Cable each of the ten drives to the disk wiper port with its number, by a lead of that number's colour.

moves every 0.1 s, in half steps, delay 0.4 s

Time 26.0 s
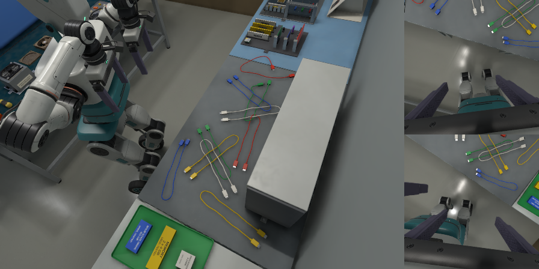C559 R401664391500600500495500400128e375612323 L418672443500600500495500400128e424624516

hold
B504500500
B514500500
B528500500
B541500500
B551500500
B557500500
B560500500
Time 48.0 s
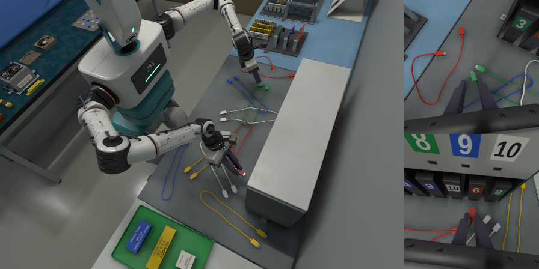C559 R507731337542588477450501414016e422639316 L540734463534594506517500402031e496662531

hold
hold
R504502497500498502500 L502508496500492500500
R511502493500496502500 L505516493500482500500
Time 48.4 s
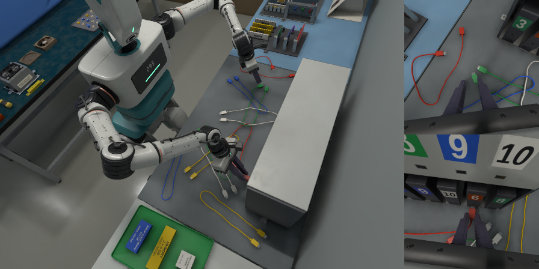C559 R511734334543587477452501412016e423644316 L540734463534594506517500402031e496662531

R511502493 L507524489500474500500
R509500495 L507528489500472500500
R513498494 L507534493500478500500
R517498490498500498500 L506536497500486500500
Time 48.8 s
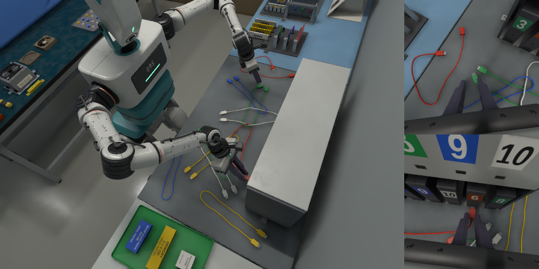C559 R512734333543588478453501412016e423644316 L540735463533594507522500402031e498662529

R524500489497500496500 L506528499500492500500
R530500484495500493500 L504520499
R537498480495498489500 L504512499
R541498477 L504508500500500500469
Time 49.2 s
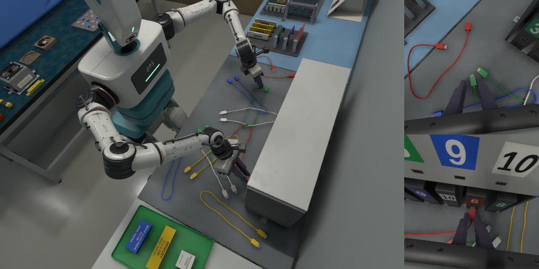C559 R513734333542588478453501412016e424645316 L542742461531594514539500408031e501665523

R541498477495500489500
R537498480
R524498487497500494500
R513498492499498496500
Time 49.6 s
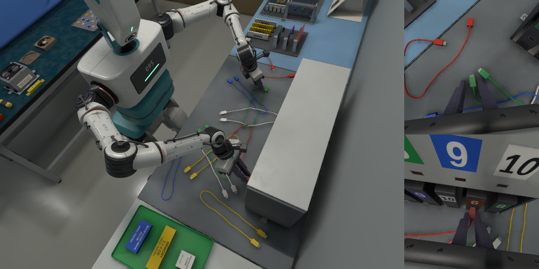C559 R514735332543587477453500412016e425646317 L542745461531594514541500409031e502666522

R509498495500498498500
R504498499
hold
hold
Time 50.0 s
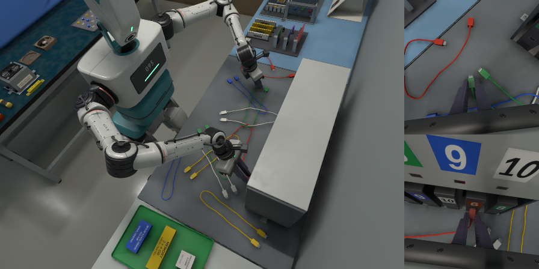C559 R515735332543588477453500412016e425646317 L542745461531594514541500409016e502666522

R504498499500500498514 L498482498500504500500
L497456496500510498500
L497440492500520498500
L502436486502528496500
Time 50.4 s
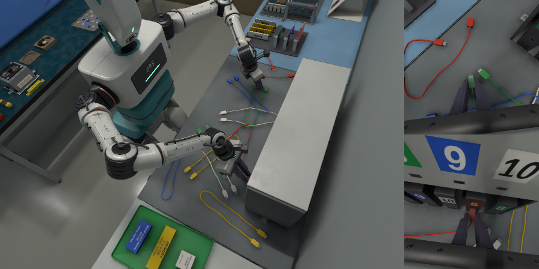C559 R515734332543588478454500411016e424645316 L542745461531594514541500409016e502666522

R500500500 L512448483503532494500
R498498502 L521466478500534496500e500484504
R487482508500502500500e492480499 L525480475500534496500e500486502
R472466515500506502500 L527486477501532494500
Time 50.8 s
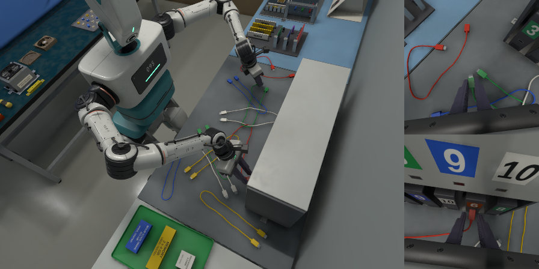C559 R515734332543587478453500411030e424645316 L542737460533594511534500406016e501664524

R461466519501516504500 L527492477499532494500
R459478521503528506500 L527496477499534494500
R466486516505534507500 L529496477499534494500
R472490511505534507500 L531496476499532496500
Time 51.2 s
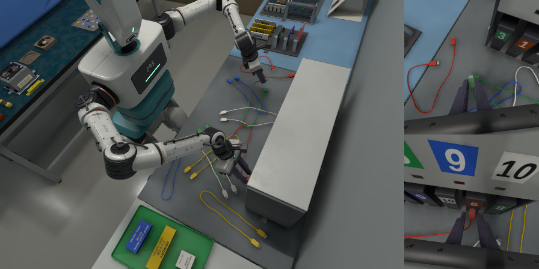C559 R513731333543587477452500412030e423642316 L546728455539592502506500400016e500660525

R475492503505534507500e514488516 L534500472499532496500
R476492497505534507500 L540506469499532494500
R477492491507534507500 L549524466497530496500
R480496485507534505500 L555538464497526496500
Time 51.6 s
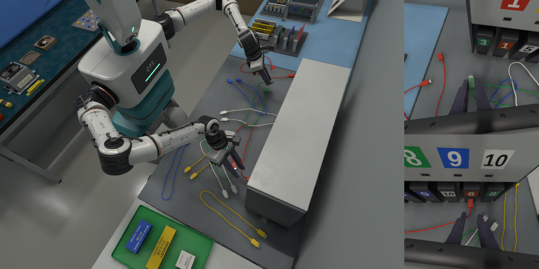C559 R506727336535589472437500422030e423639317 L552727450542590493483500401016e500661526

R483518476507534505500 L550532470499514496500e518506468
R488538468505530505500 L539518479500504498500
R495548473504518502500 L522506489
R504544482e510518501 L506502497
